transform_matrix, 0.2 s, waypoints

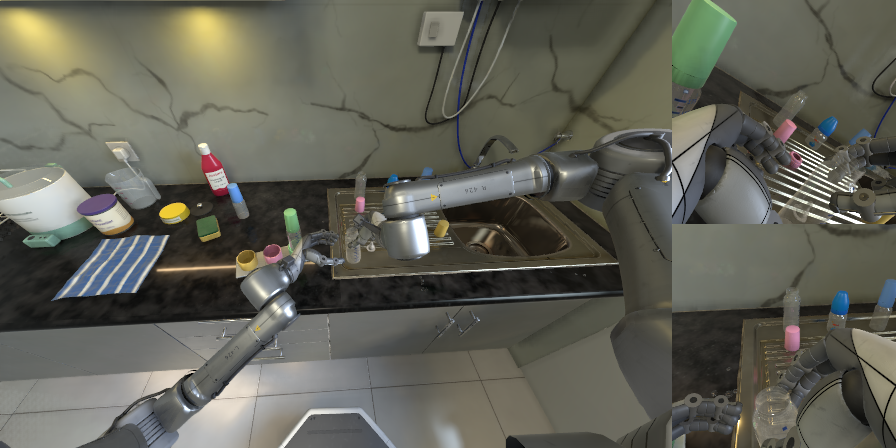R 562 -66 989, 21 50 -84, 93 -38 0, 35, tips 14 25 134, 26 77 136, 7 76 135, -11 47 60. L 550 -16 956, 19 -93 -30, -98 -20 0, 67, tips 12 -9 134, 25 -92 136, 7 -92 135, -12 -93 132. Camera 137 -3 1463, 71 -2 -70, -3 -100 0
right matrix: 0.316 0.926 0.208 0.562 0.776 -0.378 0.504 -0.066 0.546 0.003 -0.838 0.989; gripper: 0.035; thumb: 0.014 0.025 0.134; index: 0.026 0.077 0.136; middle: 0.007 0.076 0.135; ring: -0.011 0.047 0.060
left matrix: 0.064 -0.979 0.194 0.550 -0.295 -0.204 -0.933 -0.016 0.953 0.003 -0.302 0.956; gripper: 0.067; thumb: 0.012 -0.009 0.134; index: 0.025 -0.092 0.136; middle: 0.007 -0.092 0.135; ring: -0.012 -0.093 0.132

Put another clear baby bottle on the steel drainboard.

right matrix: 0.305 0.926 0.223 0.557 0.750 -0.378 0.543 -0.046 0.587 0.002 -0.810 0.987; gripper: 0.021; thumb: 0.014 0.039 0.131; index: 0.025 0.069 0.134; middle: 0.007 0.069 0.133; ring: -0.011 0.046 0.060
left matrix: 0.065 -0.979 0.193 0.549 -0.304 -0.204 -0.931 -0.015 0.951 0.002 -0.311 0.956; gripper: 0.057; thumb: 0.013 -0.015 0.134; index: 0.025 -0.087 0.136; middle: 0.007 -0.087 0.135; ring: -0.012 -0.088 0.132
